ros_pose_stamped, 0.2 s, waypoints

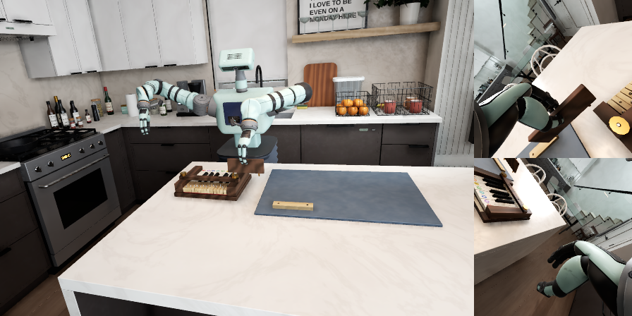R 413 -393 1122, 0 -1 -100, 96 27 0, 38, tips 13 14 104, 20 64 105, 5 64 105. L 662 176 1074, -1 0 -100, -100 -3 1, 5, tips 13 -30 104, 20 -47 105, 6 -48 105. Base. Camera 1672 481 1450, -90 -30 -33, -29 95 -8
right_pose: {position: {x: 0.4131, y: -0.3933, z: 1.1220}, orientation: {x: 0.605, y: 0.796, z: -0.001, w: 0.003}}
right_gripper: {position: 0.0376}
right_thumb: {thumb_x: 0.0127, thumb_y: 0.0139, thumb_z: 0.1044}
right_index: {index_x: 0.0203, index_y: 0.0642, index_z: 0.1049}
right_middle: {middle_x: 0.0053, middle_y: 0.0640, middle_z: 0.1048}
left_pose: {position: {x: 0.6615, y: 0.1764, z: 1.0736}, orientation: {x: 0.719, y: -0.695, z: -0.003, w: 0.001}}
left_gripper: {position: 0.0052}
left_thumb: {thumb_x: 0.0128, thumb_y: -0.0297, thumb_z: 0.1042}
left_index: {index_x: 0.0198, index_y: -0.0473, index_z: 0.1053}
left_middle: {middle_x: 0.0056, middle_y: -0.0478, middle_z: 0.1049}
base: {forward: 0.0000, left: 0.0000, turn_left: 0.000}

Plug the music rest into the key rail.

right_pose: {position: {x: 0.4128, y: -0.3934, z: 1.1215}, orientation: {x: 0.602, y: 0.799, z: -0.001, w: 0.000}}
right_gripper: {position: 0.0381}
right_thumb: {thumb_x: 0.0130, thumb_y: 0.0138, thumb_z: 0.1044}
right_index: {index_x: 0.0201, index_y: 0.0648, index_z: 0.1050}
left_pose: {position: {x: 0.6369, y: 0.0817, z: 1.0731}, orientation: {x: 0.716, y: -0.698, z: 0.004, w: 0.001}}
left_gripper: {position: 0.0000}
left_thumb: {thumb_x: 0.0140, thumb_y: -0.0427, thumb_z: 0.0999}
left_index: {index_x: 0.0183, index_y: -0.0395, index_z: 0.1024}
left_middle: {middle_x: 0.0051, middle_y: -0.0419, middle_z: 0.1020}
base: {forward: 0.0000, left: -0.0006, turn_left: 0.000}
